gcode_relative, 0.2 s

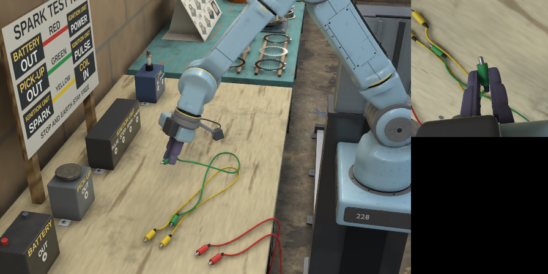R 250 -509 957, 28 -30 -91, -74 -67 -1, 11. Base. Camera 1264 -220 1619, -85 -17 -50, -20 98 -1

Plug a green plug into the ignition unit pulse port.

G91 G1 X-22.0 Y-18.3 Z4.7 A-0.1 B0.3 C-7.9 S0.0
